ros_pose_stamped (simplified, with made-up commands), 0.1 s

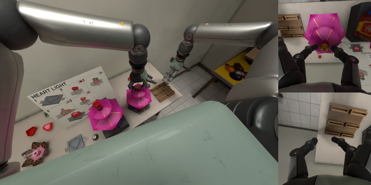R 485 -442 926, 0 0 -100, -45 89 0, 38, tips 0 -29 144, 23 103 129, 0 27 146, -23 100 132. L 410 -129 1017, -1 0 -100, -11 99 0, 35, tips 0 27 145, 23 -103 129, 0 -26 147, -23 -102 130. Base. Head -20 60. Camera 118 -26 1490, 47 -17 -87, -34 -94 0
right_pose: {position: {x: 0.4846, y: -0.4417, z: 0.9260}, orientation: {x: 0.230, y: -0.973, z: 0.000, w: 0.000}}
right_gripper: {position: 0.0383}
right_thumb: {thumb_x: 0.0000, thumb_y: -0.0290, thumb_z: 0.1444}
right_index: {index_x: 0.0230, index_y: 0.1026, index_z: 0.1288}
right_middle: {middle_x: 0.0000, middle_y: 0.0270, middle_z: 0.1461}
right_ring: {ring_x: -0.0230, ring_y: 0.0998, ring_z: 0.1317}
left_pose: {position: {x: 0.4096, y: -0.1287, z: 1.0175}, orientation: {x: 0.054, y: -0.999, z: 0.001, w: 0.003}}
left_gripper: {position: 0.0354}
left_thumb: {thumb_x: 0.0000, thumb_y: 0.0274, thumb_z: 0.1448}
left_index: {index_x: 0.0230, index_y: -0.1027, index_z: 0.1291}
left_middle: {middle_x: 0.0000, middle_y: -0.0257, middle_z: 0.1467}
left_ring: {ring_x: -0.0230, ring_y: -0.1019, ring_z: 0.1296}
base: {forward: 0.0000, left: 0.0000, turn_left: 0.000}
head: {pan: -0.350, tilt: 1.045}

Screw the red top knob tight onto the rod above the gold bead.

right_pose: {position: {x: 0.4928, y: -0.4265, z: 0.9257}, orientation: {x: 0.282, y: -0.960, z: -0.001, w: 0.001}}
right_gripper: {position: 0.0418}
right_thumb: {thumb_x: 0.0000, thumb_y: -0.0310, thumb_z: 0.1454}
right_index: {index_x: 0.0230, index_y: 0.1027, index_z: 0.1287}
right_middle: {middle_x: 0.0000, middle_y: 0.0290, middle_z: 0.1471}
right_ring: {ring_x: -0.0230, ring_y: 0.1039, ring_z: 0.1277}
left_pose: {position: {x: 0.4098, y: -0.1271, z: 1.0362}, orientation: {x: 0.054, y: -0.999, z: 0.001, w: 0.003}}
left_gripper: {position: 0.0351}
left_thumb: {thumb_x: 0.0000, thumb_y: 0.0272, thumb_z: 0.1447}
left_index: {index_x: 0.0230, index_y: -0.1025, index_z: 0.1292}
left_middle: {middle_x: 0.0000, middle_y: -0.0262, middle_z: 0.1467}
left_ring: {ring_x: -0.0230, ring_y: -0.1026, ring_z: 0.1290}
base: {forward: 0.0001, left: 0.0000, turn_left: 0.000}
